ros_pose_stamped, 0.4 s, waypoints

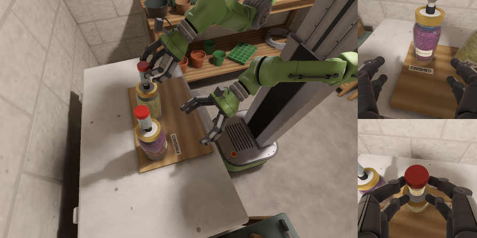R 614 15 235, 80 13 -59, 17 -98 2, 32, tips 19 -24 147, 18 24 147, -18 22 147, -18 -23 146. L 510 186 134, 83 13 -54, 17 -99 1, 115, tips 18 65 146, 18 -65 147, -18 -66 147, -18 65 147. Base. Camera 618 427 586, -12 -52 -85, -96 27 -3
right_pose: {position: {x: 0.6137, y: 0.0148, z: 0.2351}, orientation: {x: -0.888, y: -0.083, z: -0.451, w: 0.030}}
right_gripper: {position: 0.0322}
right_thumb: {thumb_x: 0.0190, thumb_y: -0.0243, thumb_z: 0.1468}
right_index: {index_x: 0.0184, index_y: 0.0239, index_z: 0.1467}
right_middle: {middle_x: -0.0184, middle_y: 0.0219, middle_z: 0.1466}
right_ring: {ring_x: -0.0184, ring_y: -0.0226, ring_z: 0.1462}
left_pose: {position: {x: 0.5105, y: 0.1861, z: 0.1337}, orientation: {x: -0.875, y: -0.076, z: -0.477, w: 0.035}}
left_gripper: {position: 0.1149}
left_thumb: {thumb_x: 0.0184, thumb_y: 0.0655, thumb_z: 0.1464}
left_index: {index_x: 0.0184, index_y: -0.0655, index_z: 0.1470}
left_middle: {middle_x: -0.0184, middle_y: -0.0656, middle_z: 0.1468}
left_ring: {ring_x: -0.0184, ring_y: 0.0649, ring_z: 0.1466}
base: {forward: 0.0000, left: 0.0000, turn_left: 0.000}

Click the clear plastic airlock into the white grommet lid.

right_pose: {position: {x: 0.5581, y: -0.0345, z: 0.2350}, orientation: {x: -0.888, y: -0.052, z: -0.457, w: 0.021}}
right_gripper: {position: 0.0707}
right_thumb: {thumb_x: 0.0188, thumb_y: -0.0429, thumb_z: 0.1461}
right_index: {index_x: 0.0184, index_y: 0.0429, index_z: 0.1457}
right_middle: {middle_x: -0.0184, middle_y: 0.0427, middle_z: 0.1467}
right_ring: {ring_x: -0.0184, ring_y: -0.0426, ring_z: 0.1462}
left_pose: {position: {x: 0.5096, y: 0.1859, z: 0.1341}, orientation: {x: -0.875, y: -0.076, z: -0.478, w: 0.036}}
left_thumb: {thumb_x: 0.0184, thumb_y: 0.0654, thumb_z: 0.1464}
left_index: {index_x: 0.0184, index_y: -0.0655, index_z: 0.1469}
left_middle: {middle_x: -0.0184, middle_y: -0.0662, middle_z: 0.1467}
left_ring: {ring_x: -0.0184, ring_y: 0.0652, ring_z: 0.1465}
base: {forward: 0.0000, left: -0.0002, turn_left: 0.000}
